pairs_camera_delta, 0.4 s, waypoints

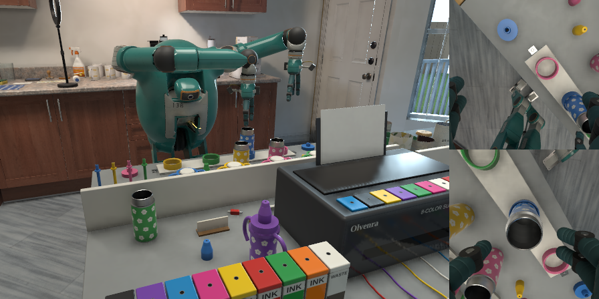R 91 -119 1251, 1 94 35, 18 -35 92, 72, tips 0 -45 145, 12 44 147, -12 44 146. L 287 -232 1328, -1 94 34, -38 32 -87, 126, tips 0 75 145, 12 -74 147, -12 -74 147. Base. Camera 491, 0 -94 -35

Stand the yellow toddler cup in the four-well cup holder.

R: position x=+0 y=-13 z=-4 rotation rx=+0.1 ry=+0.0 rz=+0.1 grip=+2 thumb thumb_x=+0 thumb_y=-1 thumb_z=+0 index index_x=+0 index_y=+1 index_z=+0 middle middle_x=+0 middle_y=+1 middle_z=+0 | L: position x=+0 y=+0 z=+0
